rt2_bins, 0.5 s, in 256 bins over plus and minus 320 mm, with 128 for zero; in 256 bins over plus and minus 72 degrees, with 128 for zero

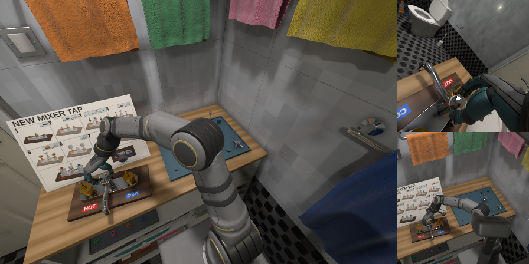R 434 297 105, 0 -1 -100, -8 100 -1, 34, tips 13 16 104, 20 63 105, 5 62 105. Base. Camera 13 122 623, 65 -32 -69, -45 -90 0

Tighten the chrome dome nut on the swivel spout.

0 128 128 128 128 128 159 150 128 128 128 128 128 128 128 128 128 128 128 128
